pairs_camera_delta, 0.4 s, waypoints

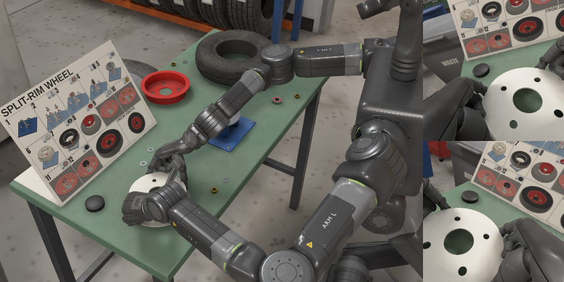R -125 110 1249, -12 93 36, -94 -22 25, 66, tips 14 -9 124, 16 100 125, 5 43 75, -10 40 66, -21 39 59. L -163 185 1162, 12 47 87, 94 22 -25, 65, tips 14 7 124, 15 -101 125, 6 -44 75, -10 -40 66, -21 -40 60. Base. Camera 940, 0 -75 -66

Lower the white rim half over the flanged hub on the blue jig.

R: position x=+0 y=+0 z=-11 rotation rx=-0.7 ry=+0.0 rz=+0.4 grip=-15 thumb thumb_x=+20 thumb_y=+22 thumb_z=+2 index index_x=+2 index_y=-16 index_z=+3 middle middle_x=+1 middle_y=+0 middle_z=+0 ring ring_x=+0 ring_y=+0 ring_z=+0 little little_x=+0 little_y=+1 little_z=-1 | L: position x=+4 y=-10 z=+5 rotation rx=+0.7 ry=+0.4 rz=+0.1 grip=-15 thumb thumb_x=+17 thumb_y=-17 thumb_z=+2 index index_x=+4 index_y=+20 index_z=+3 middle middle_x=+0 middle_y=+0 middle_z=+0 little little_x=-1 little_y=+0 little_z=-1 | base forward=+0 left=+0 turn_left=+0.0
